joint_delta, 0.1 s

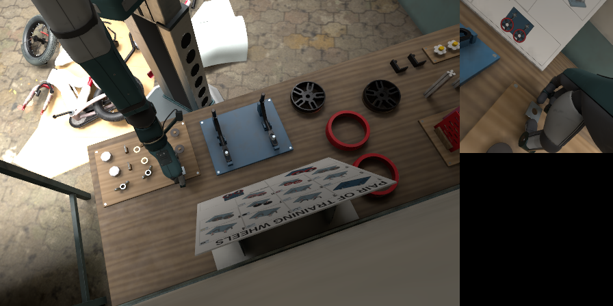R joints -56 70 104 -31 5, 335 444 6, -4 3 -100, 61 79 0, 19, tips 17 23 106, 17 71 108, 6 43 74. Torso joints 820. Base. Camera 417 752 825, -25 -25 -94, -55 83 -7

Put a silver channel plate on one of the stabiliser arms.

R500501499500500501t500500500m500500500 B500500500
